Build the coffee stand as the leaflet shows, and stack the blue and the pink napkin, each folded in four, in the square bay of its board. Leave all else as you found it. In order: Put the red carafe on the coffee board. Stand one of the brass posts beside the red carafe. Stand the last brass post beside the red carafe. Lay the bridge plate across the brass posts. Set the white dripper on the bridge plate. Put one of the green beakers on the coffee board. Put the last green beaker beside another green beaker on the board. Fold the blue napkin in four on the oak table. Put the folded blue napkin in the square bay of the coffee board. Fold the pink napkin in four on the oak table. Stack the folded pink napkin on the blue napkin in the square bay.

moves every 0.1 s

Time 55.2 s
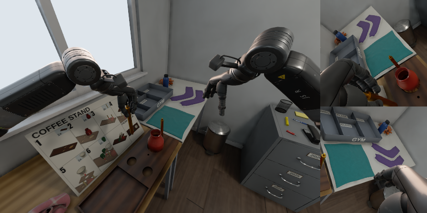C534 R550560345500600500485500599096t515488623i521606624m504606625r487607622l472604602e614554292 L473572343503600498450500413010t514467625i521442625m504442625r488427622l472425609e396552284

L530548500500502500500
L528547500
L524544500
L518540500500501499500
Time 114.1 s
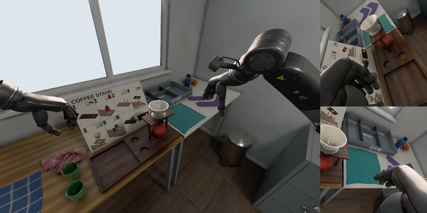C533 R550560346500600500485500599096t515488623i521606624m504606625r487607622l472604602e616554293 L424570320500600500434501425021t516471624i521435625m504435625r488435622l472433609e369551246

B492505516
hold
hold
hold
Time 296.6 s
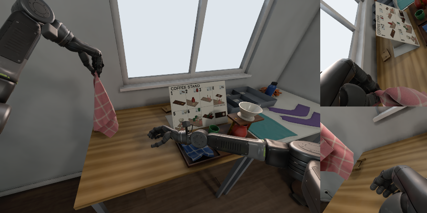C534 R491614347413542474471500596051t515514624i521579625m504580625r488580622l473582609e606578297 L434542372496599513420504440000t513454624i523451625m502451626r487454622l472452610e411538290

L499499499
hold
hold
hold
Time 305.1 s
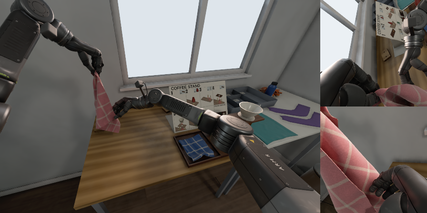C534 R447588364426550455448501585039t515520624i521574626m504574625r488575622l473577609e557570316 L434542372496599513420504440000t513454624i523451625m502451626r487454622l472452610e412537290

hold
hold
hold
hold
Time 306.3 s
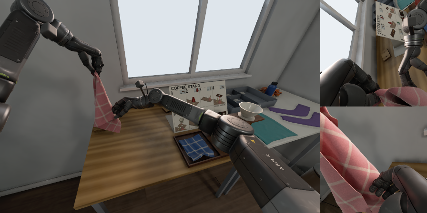C534 R447587364426550455448501585039t515520624i521574626m504574625r488575622l473577609e557570316 L434542372496599513420504440000t513454624i523451625m502451626r487454622l472452610e412537290

Rt500505500i500494500m500495500r500494500l500495500
hold
Rt500505500i500493500m500495500r500494500l500495500
Rt500504500i500493500m500495500r500494500l500495500
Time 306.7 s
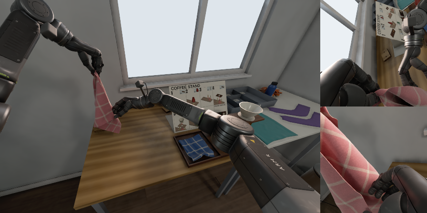C534 R447587364426550455448501585029t515525624i521568626m504569625r488569622l473572609e557570316 L434542372496599513420504440000t513454624i523451625m502451626r487454622l472452610e412537290

Rt500504500i500493500m500495500r500494500l500495500
Rt500504500i500493499m500495500r500494500l500495500
Rt500504500i500493499m500495500r500494500l500495500
Rt500504500i500494500m500495500r500494500l500495500
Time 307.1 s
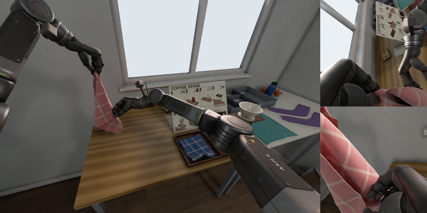C534 R447587364426550455448501585017t515529624i521559625m504563625r488562622l472566609e557570316 L434542372496599513420504440000t513454624i523451625m502451626r487454622l472452610e412537290

Rt500504500m500495500r500494500l500495500
Rt500505500i500495500m500495500r500494499l500495500
Rt500505500i500494500m500495500r500494499l500495500
Rt500505500i500494500m500495500r500494500l500495500
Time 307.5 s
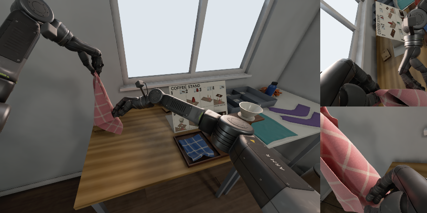C534 R447587364426550455448501585006t515535624i521553626m504557625r488554621l472559609e557570316 L434542372496599513420504440000t513454624i523451625m502451626r487454622l472452610e412537290

Rt500505500i500494499m500495500l500494500
Rt500505500i500495499m500495500r500495500l500494500
Rt500505500m500495500l500494500
Rt500507500m500495500l501495500
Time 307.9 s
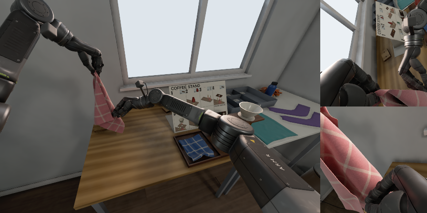C534 R447587364426550455448501585000t515538625i521549625m504551626r488548622l472552610e557570316 L434542372496599513420504440000t513454624i523451625m502451626r487454622l472452610e412537290

Rt500505499i500501500m500499500r500503500l501501500
Ri500500499
Ri500499500
Rt501505498i500497499m500500499
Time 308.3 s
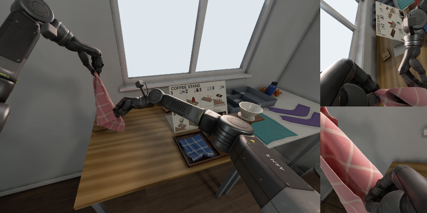C534 R447587364426550455448501585000t515541625i521552626m504550626r488551622l473552609e557570316 L434542372496599513420504440000t513454624i523451625m502451626r487454622l472452610e412537290

hold
Rt501506498i499495498m500498499r500498500l500499500
Rt502516494i498488496m501495498r500496500l500496500
Rt503525489i498483493m501492497
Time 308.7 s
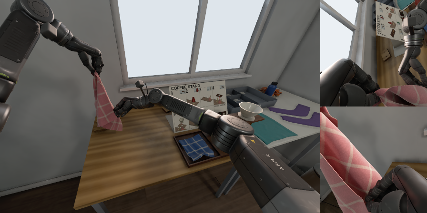C534 R447587364426550455448501585000t515542624i521551626m504549625r487549622l473552610e557570316 L434542372496599513420504440000t513454624i523451625m502451626r487454622l472452610e412537290

Rt503523490i499486494m501495497r500499500l500498500
Rt504527487i499482492m500493496r500499500l500499500
Ri498482492
hold
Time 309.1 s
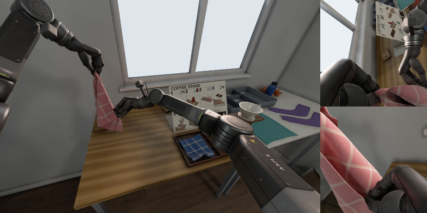C534 R447587364426550455448501585000t514546623i522550626m504549625r487547622l472549610e557570316 L434542372496599513420504440000t513454624i523451625m502451626r487454622l472452610e412537290

hold
Rt502498501i498500500m501501501r500504500l500502500
Rt505525487i496483492m502493496r500500499l500500499
Rt505526487m502492496r500499500
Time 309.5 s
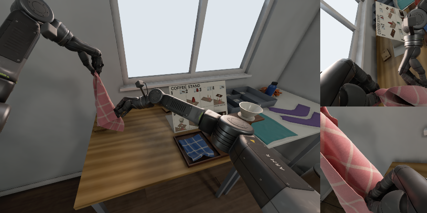C534 R447587364426550455448501585000t514544624i522550626m504549625r487549621l473550609e557570316 L434542372496599513420504440000t513454624i523451625m502451626r487454622l472452610e412537290

Rl500499500
Rt501498500i499500500m500501500r500503500l500504500
Rt501496500i499502500m499501500
Rt500497500m499501500l500503500
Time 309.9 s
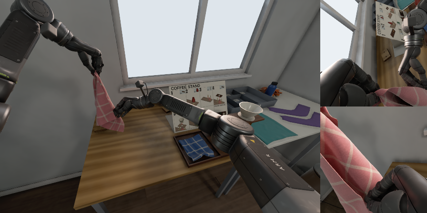C534 R447587364426550455448501585000t514543623i522550626m504550625r487549621l473552609e557570316 L434542372496599513420504440000t513454624i523451625m502451626r487454622l472452610e412537290

Rt500501500
Rt501503499i501500500
Ri500501500m500499500
Rt501502499
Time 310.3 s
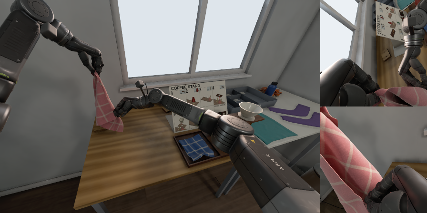C534 R447587364426550455448501585000t513542624i522549625m503551626r487551621l472553609e557570316 L434542372496599513420504440000t513454624i523451625m502451626r487454622l472452610e412537290

Rt501502499i500501500
hold
Rm501499499
Rt501503499
Rt501504499
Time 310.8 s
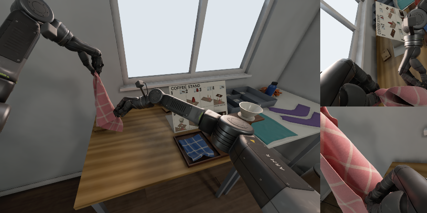C534 R447587364426550455448501585000t513542623i522548625m504550625r487551621l472553609e557570316 L434542372496599513420504440000t513454624i523451625m502451626r487454622l472452610e412537290

hold
R502498499t501503499i501504501r500501500
R506495501t501496500i502509502m500506500r500507501l499506501
R510492504t501482501i502520503m500515501r500517501l498515502
R515487505t500474500i502527501m500525500r500520500l499521501
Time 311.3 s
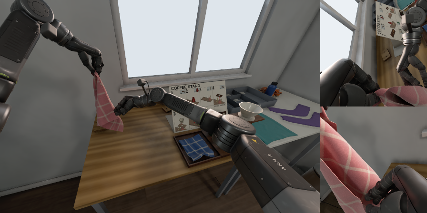C534 R449586365426550455448500585004t513537624i523554627m504557625r487558622l471559610e558570316 L434542372496599513420504440000t513454624i523451625m502451626r487454622l472452610e412537290

R517485503500502500500t500478500i500524500r500519499e513491500
R515485500m500512500l500512499e516489499
R511489497500502501500t501496500i498506498m500504500r500506500l502507499
R506494497
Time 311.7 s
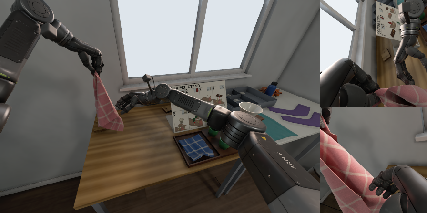C534 R455581366425550457450500587047t514515624i522578626m504577626r487577621l472579610e563566316 L434542372496599513420504440000t513454624i523451625m502451626r487454622l472452610e412537290

R502497498500501500500l501502499
hold
Rt501501501i499499500
R501499499
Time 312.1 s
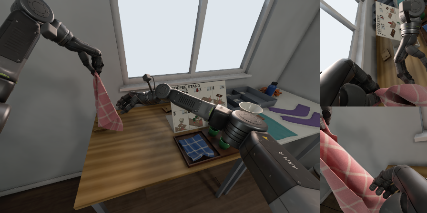C534 R455581366425550457451500587047t514515624i522578626m504577625r487577622l472580609e564566316 L434542372496599513420504440000t513454624i523451625m502451626r487454622l472452610e412537290

hold
hold
hold
hold
R497501498t500504500i500496500m500496500r500496500l500496500
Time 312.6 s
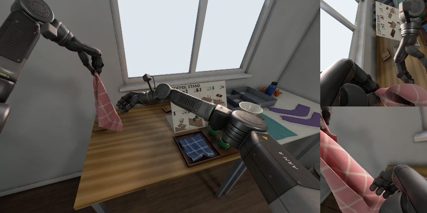C534 R455581366425550457451500587046t515516625i521577626m504577625r487577622l472580609e564566316 L434542372496599513420504440000t513454624i523451625m502451626r487454622l472452610e412537290

R492503496501499500500t501505499i500497499m500498499
R488505495500498500500t501514498i500493499m500496499
R486506494500498500500t500501500i500499500m500499500
R486506493500498500500t500507499i500495500m500497500l500499500
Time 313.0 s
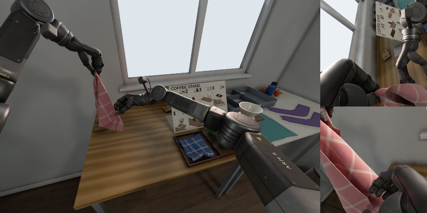C534 R450584364426550455448500586033t515524624i521572625m504573625r487574622l472576609e561567316 L434542372496599513420504440000t513454624i523451625m502451626r487454622l472452610e412537290

R488506493t499495501i500501501m500500501
R489505493i500501500
R490506492m500501500
R492505493t500498500
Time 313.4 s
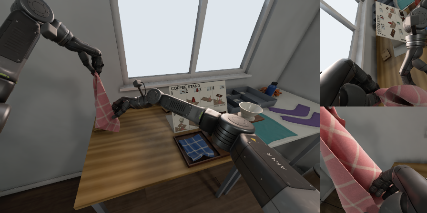C534 R445586362426550455448500585036t515521624i521572625m504573625r487574622l472575609e557569316 L434542372496599513420504440000t513454624i523451625m502451626r487454622l472452610e412537290

R495504494
R497501497
hold
R501498499
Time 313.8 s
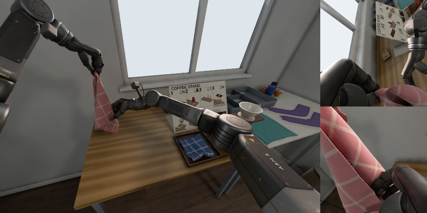C534 R444587361426550455448500585037t515521624i521572625m504573625r487574622l472575609e556569316 L434542372496599513420504440000t513454624i523451625m502451626r487454622l472452610e412537290

hold
hold
R501499499
hold
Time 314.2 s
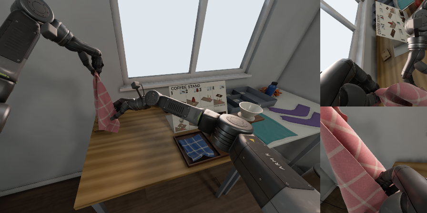C534 R444587361426550455448500585037t515521624i521572625m504573625r487574622l472575609e556569316 L434542372496599513420504440000t513454624i523451625m502451626r487454622l472452610e412537290

hold
hold
hold
hold
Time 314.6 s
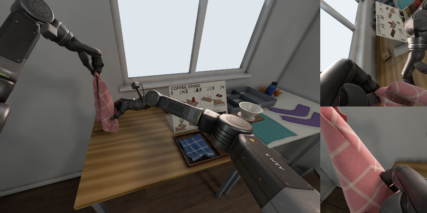C534 R444587361426550455448500585037t515521624i521572625m504573625r487574622l472575609e556569316 L434542372496599513420504440000t513454624i523451625m502451626r487454622l472452610e412537290

hold
hold
hold
hold
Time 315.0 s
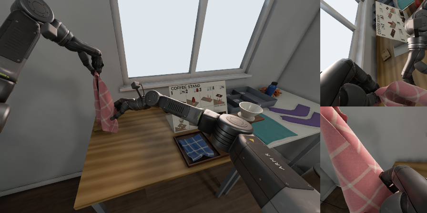C534 R444587361426550455448500585037t515521624i521572625m504573625r487574622l472575609e556569316 L434542372496599513420504440000t513454624i523451625m502451626r487454622l472452610e412537290

hold
hold
hold
hold
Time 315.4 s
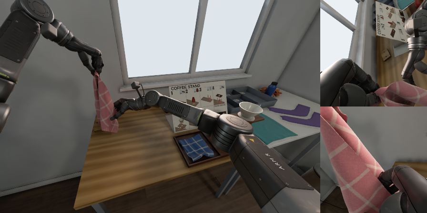C534 R444587361426550455448500585037t515521624i521572625m504573625r487574622l472575609e556569316 L434542372496599513420504440000t513454624i523451625m502451626r487454622l472452610e412537290

hold
hold
hold
hold
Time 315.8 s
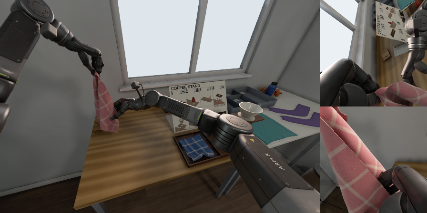C534 R444587361426550455448500585037t515521624i521572625m504573625r487574622l472575609e556569316 L434542372496599513420504440000t513454624i523451625m502451626r487454622l472452610e412537290

hold
hold
hold
hold
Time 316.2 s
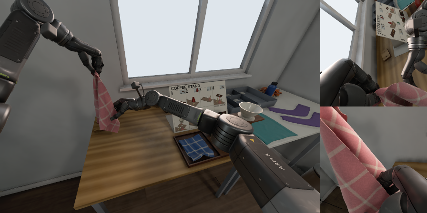C534 R444587361426550455448500585037t515521624i521572625m504573625r487574622l472575609e556569316 L434542372496599513420504440000t513454624i523451625m502451626r487454622l472452610e412537290

Rr500499500l500499500
Rt500505500i500496500m500495500r500495500l500495500
Rr500495500l500495500
Ri500496500m500495500r500495500l500494500
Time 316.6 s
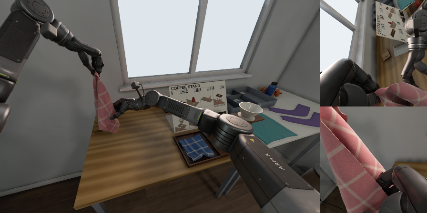C534 R444587361426550455448500585029t515525624i521569625m504569625r487569622l472571609e556569316 L434542372496599513420504440000t513454624i523451625m502451626r487454622l472452610e412537290

Rt500504500i500496500m500495500r500495500l500495500
Rt500504500i500496500m500495500r500495500l500495500
Rt500504500i500496500m500495500r500495500l501495500
Rt500504500i500496500m500495500r500495500l501495500
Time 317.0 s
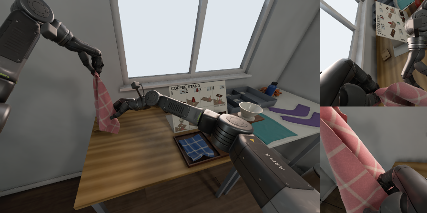C534 R444587361426550455448500585019t515529624i521564625m504563625r487563622l472564609e556569316 L434542372496599513420504440000t513454624i523451625m502451626r487454622l472452610e412537290

Rt500504500i500496500m500495500r500495500l500495500
Rt500504500i500496500m500495500r500495500l500495500
Rt500504500i500495500m500495500r500495500l500495500
Rt500504500i500495500m500495500r500495500l500495500
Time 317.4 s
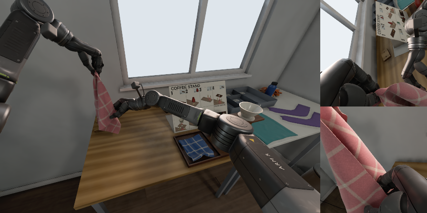C534 R444587361426550455448500585009t515534624i521559625m504556625r487557622l472558609e556569316 L434542372496599513420504440000t513454624i523451625m502451626r487454622l472452610e412537290

Rt500505500i500495500m500495500r500494500l500495500
Rt500505500i500495500m500495500r500494500l500495500
Rt500505500i500495500m500495500r500494500l500495500
Rt500505500i500495500m500495500r500495500l500495500
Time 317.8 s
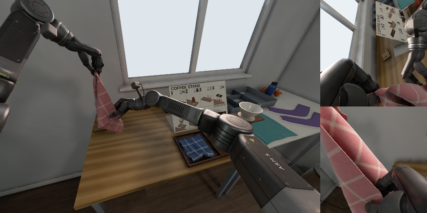C534 R444587361426550455448500585000t515539625i521553626m504550626r487549622l472552609e556569316 L434542372496599513420504440000t513454624i523451625m502451626r487454622l472452610e412537290

Rt500505500i500494499m500495500
Rt500507500i500494499
Ri500494498
Rt501515495i499491497m501495497
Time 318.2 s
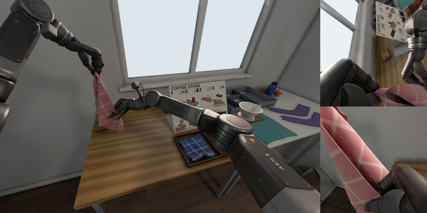C534 R444587361426550455448500585000t515539626i521551626m504549627r487547622l472549609e556569316 L434542372496599513420504440000t513454624i523451625m502451626r487454622l472452610e412537290

Rt502528489i498485493m501492495
Rt504536484i497481491m501490494
hold
Rt504533485
